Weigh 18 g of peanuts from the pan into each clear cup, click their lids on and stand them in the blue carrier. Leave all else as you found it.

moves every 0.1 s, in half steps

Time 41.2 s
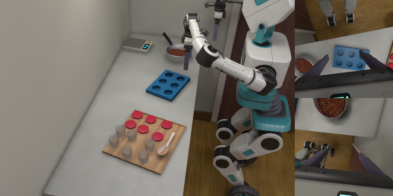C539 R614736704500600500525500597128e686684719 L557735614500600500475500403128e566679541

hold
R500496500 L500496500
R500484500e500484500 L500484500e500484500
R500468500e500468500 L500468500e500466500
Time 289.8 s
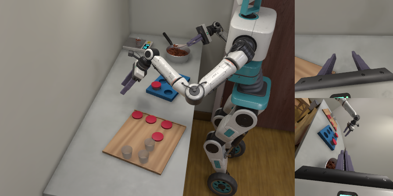C539 R566739676424514436456417534003e667761674 L465749572442582501502500600067e553716518

R503512497509500510500
R499506498504500505500
hold
R500500500
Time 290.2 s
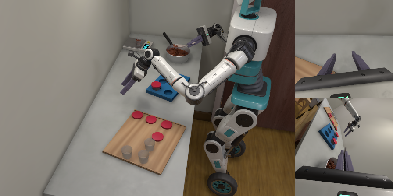C539 R566740676424513437459415532003e668761672 L465749572442582501502500600067e553716518

hold
hold
hold
hold
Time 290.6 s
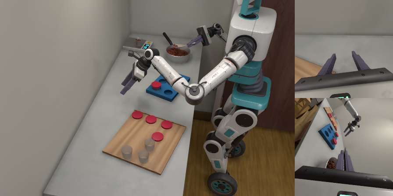C539 R566740676424513437459415532003e668761672 L465749572442582501502500600067e553716518

R500496500499500496500
R498490501493500492500
R495482504489500484500
R492476507483500478500
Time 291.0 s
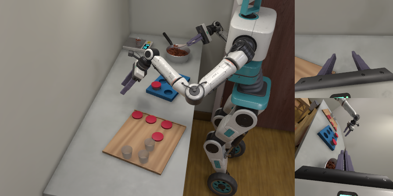C539 R565737677425516436451421537003e667761675 L465749572442582501502500600067e553716518

R486468510476500469500
R481464512470500461500e450494558
R472464519466500456500e437488564
R467468524464500454500e436480567
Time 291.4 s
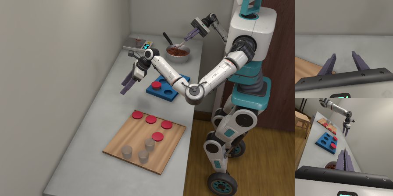C539 R560730680431523431431450552003e656759687 L465749572442582501502500600067e553716518

R466474525464500454500e439476562
R467482524467502458500e444476552
R471488521473502466500e457478538
R476494517480500475500e466480527
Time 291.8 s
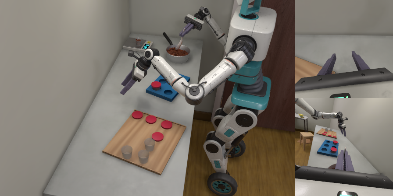C539 R553726685439526425421485560003e644754699 L465749572442582501502500600067e553716518

R483498513487500483500
R490500507493502490500
R498500499499502498500
R504500493504500505500
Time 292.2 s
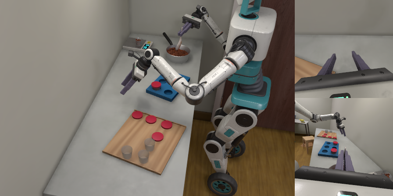C539 R552726686440526425421492561003e641752701 L465749572442582501502500600067e553716518

R513500486510500514500
R515502479516500518500
R516512477517500522500
R515526479514498521500
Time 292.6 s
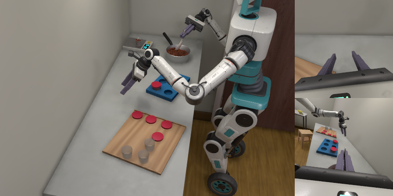C539 R555728682436525428423474559003e646755697 L465750572442582501502500600067e553716518

R509544489508498512500
R501556498e521512471
R498554501e514510475
R498544501502500501500
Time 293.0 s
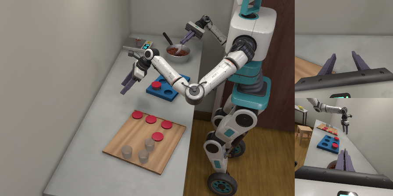C539 R555738681436524427424470557003e652758691 L465750572442582501502500600067e553716518

R502532499509500508500
R509522495513502515500
R516518489517502522500
R517512487520500525500
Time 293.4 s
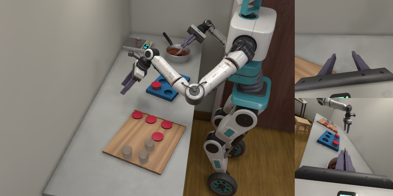C539 R558744679432523431430453554003e657760686 L465749572442582501502500600067e553716518

R515492487516500518500
R510472491510500512500
R507456494
R507450496501498504500e484498511
